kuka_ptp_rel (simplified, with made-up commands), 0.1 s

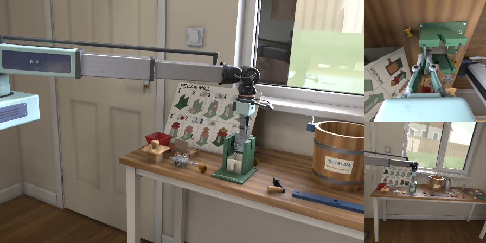R joints 58 87 226 226 0 -87 -142, 538 -768 137, 0 0 -100, -100 9 0, 3. Torso joints 688. Base. Camera -742 -1102 540, 87 41 -26, 43 -90 3

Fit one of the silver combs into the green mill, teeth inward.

GRIP(0.0)
